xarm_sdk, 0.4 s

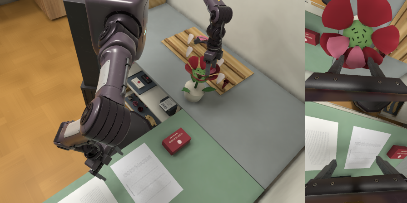R 70 -450 901, 42 0 -91, 42 89 19, 110. L 480 80 1006, 16 -16 -97, 49 87 -6, 65. Base. Camera 202 -771 1822, 0 59 -81, 99 10 8
right.set_servo_cartesian([69.9, -450.3, 900.9, 168.0, 21.9, 150.0])
right.set_gripper_position(850)
left.set_servo_cartesian([480.2, 80.2, 1006.0, -176.2, 12.7, 151.4])
left.set_gripper_position(500)
base.move(0.0, 0.0, 0.0)

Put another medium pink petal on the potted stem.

right.set_servo_cartesian([69.8, -450.6, 900.8, 168.0, 21.8, 150.0])
left.set_servo_cartesian([476.4, 82.6, 1042.0, -176.1, 12.7, 151.4])
left.set_gripper_position(191)
